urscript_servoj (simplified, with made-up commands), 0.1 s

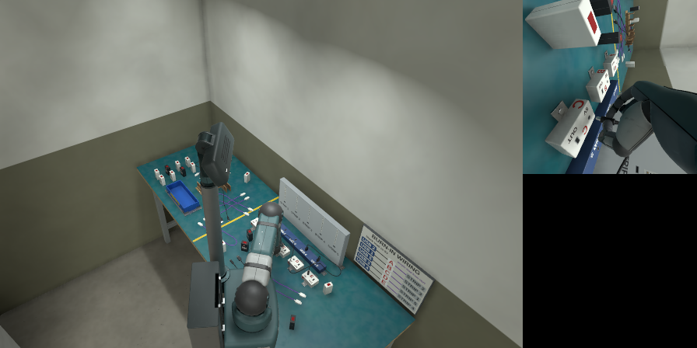R joints -74 74 94 -44 -55, 250 591 62, 61 31 -73, -42 90 3, 0, tips 18 35 107, 19 55 109, 6 46 61. Torso joints 819. Base. Camera 25 -674 1617, 7 76 -65, 100 -8 1
servoj([-1.2909, 1.2893, 1.6463, -0.7640, -0.9677])
rq_move(254)
set_thumb([0.018, 0.035, 0.107])
set_index([0.019, 0.055, 0.109])
set_middle([0.006, 0.046, 0.061])
set_torso([0.819])
set_base([0.000, 0.000, 0.0000])

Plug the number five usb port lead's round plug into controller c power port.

servoj([-1.2916, 1.3233, 1.6515, -0.8822, -1.0035])
set_thumb([0.020, 0.048, 0.099])
set_index([0.021, 0.040, 0.098])
set_middle([0.006, 0.046, 0.062])
set_base([0.000, 0.000, -0.0001])
